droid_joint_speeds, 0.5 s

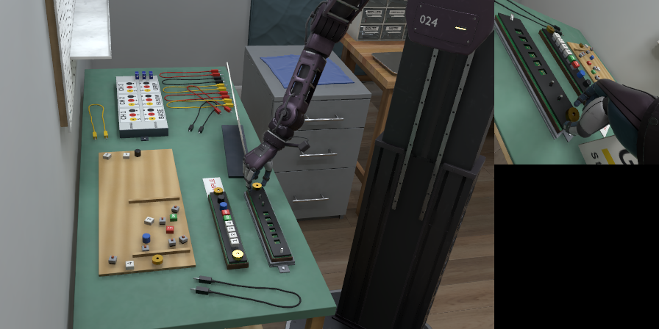R joints -40 31 -7 78 -55 -13 104, 152 -360 46, 1 -1 -100, 93 -36 1, 20, tips 13 17 104, 13 62 105, 5 36 62, -8 34 56, -18 33 50. Torso joints 909. Base. Camera 1223 226 896, -73 -42 -54, -54 84 7

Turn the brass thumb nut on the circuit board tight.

[0.02, -0.14, 0.31, -0.11, -0.34, 0.51, -0.16, 0.75, 0.000, 0.000, 0.000, 0.000, 0.000, 0.000, 0.000, 0.000, 0.000, 0.000, 0.000, 0.000, 0.000, 0.000, 0.000, 0.000, 0.000, 0.000, 0.000]
